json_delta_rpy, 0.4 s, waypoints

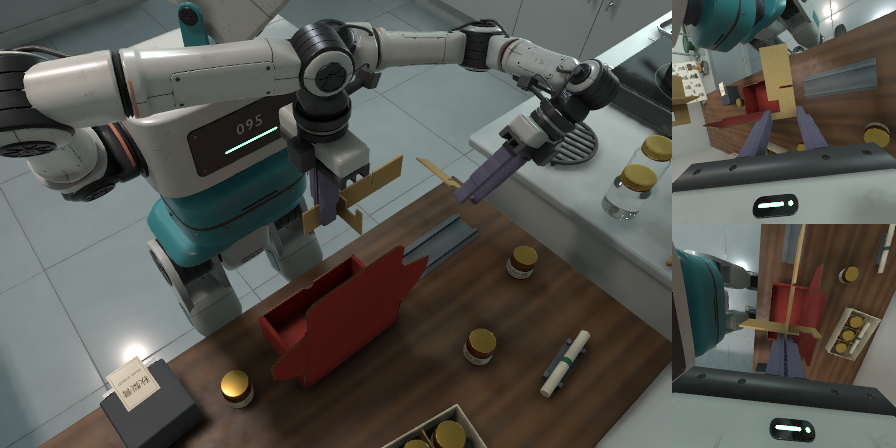R 340 2 344, 0 0 -100, 100 0 0, 2. L 400 280 241, -23 -60 -77, 1 79 -61, 45. Base. Camera 731 -290 928, -49 39 -78, 63 78 0

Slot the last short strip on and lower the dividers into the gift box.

{"right": {"position": {"x": 0.0, "y": 0.1, "z": 0.0}, "grip": 0.00}, "left": {"position": {"x": -1.7, "y": -72.9, "z": 123.0}, "rotation": {"roll": -25.7, "pitch": 0.4, "yaw": 0.1}, "grip": 0.29}, "base": {"forward": -0.2, "left": 0.0, "turn_left": 0.0}}
